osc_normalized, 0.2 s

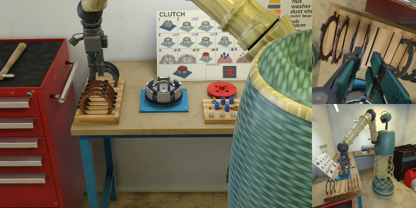R 798 -559 173, 1 -2 -100, 32 -95 2, 18. Base. Camera 103 688 895, 30 -80 -53, -94 -34 -3

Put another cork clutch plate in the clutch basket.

[0.002, -0.002, -0.065, 0.029, 0.022, -0.009, 0.68, 0.000, 0.000, 0.000]
